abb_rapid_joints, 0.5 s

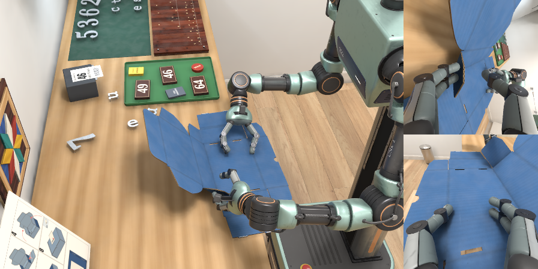R joints -3 -3 99 57 -87 1, 427 -22 840, 11 86 -50, 99 -7 11, 67, tips 0 -42 146, 12 41 147, -12 42 147. L joints 6 24 94 81 -75 83, 521 182 903, 32 -82 -48, -28 -56 78, 41, tips 0 29 145, 12 -28 147, -12 -30 147. Torso joints 728. Base. Camera 681 1047 1957, -9 -72 -69, -99 12 0
T_ROB_R: MoveAbsJ [-3.1,-2.6,98.8,57.0,-86.6,0.9], vmax, fine, tool0;
T_ROB_R: g_MoveTo 66.5;
T_ROB_R: Set_thumb [0.0,-42.2,145.6];
T_ROB_R: Set_index [11.5,40.9,146.8];
T_ROB_R: Set_middle [-11.5,42.1,146.7];
T_ROB_L: MoveAbsJ [6.0,24.3,94.2,81.1,-75.1,82.7], vmax, fine, tool0;
T_ROB_L: g_MoveTo 40.9;
T_ROB_L: Set_thumb [0.0,28.9,145.2];
T_ROB_L: Set_index [11.5,-27.8,146.6];
T_ROB_L: Set_middle [-11.5,-30.3,146.7];
Set_torso [727.6];
Set_base [0.0,0.0,0.0];

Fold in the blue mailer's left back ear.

T_ROB_R: MoveAbsJ [-3.0,-2.6,97.9,56.4,-86.6,1.5], vmax, fine, tool0;
T_ROB_R: g_MoveTo 51.3;
T_ROB_R: Set_thumb [0.0,-37.9,145.2];
T_ROB_R: Set_index [11.5,41.2,146.8];
T_ROB_R: Set_middle [-11.5,34.5,146.7];
T_ROB_L: MoveAbsJ [5.3,12.8,97.8,70.4,-73.8,87.3], vmax, fine, tool0;
T_ROB_L: g_MoveTo 39.4;
T_ROB_L: Set_thumb [0.0,29.0,145.1];
T_ROB_L: Set_index [11.5,-27.7,146.1];
T_ROB_L: Set_middle [-11.5,-26.9,146.7];
Set_base [0.1,0.2,0.0];
